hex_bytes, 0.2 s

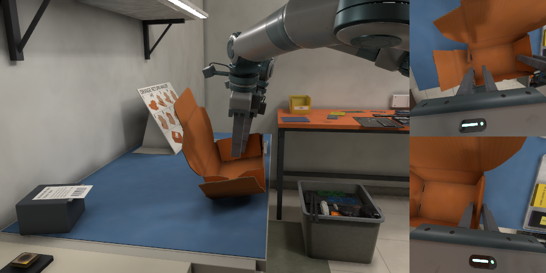R 117 282 1034, -20 98 4, 18 0 98, 26. L 78 226 817, -6 96 27, 18 -26 95, 26. Base. Camera 374, 0 23 97, 100 2 0

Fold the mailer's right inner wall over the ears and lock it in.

7DE7F889F800800800CCA800800800800800800CBF800800800
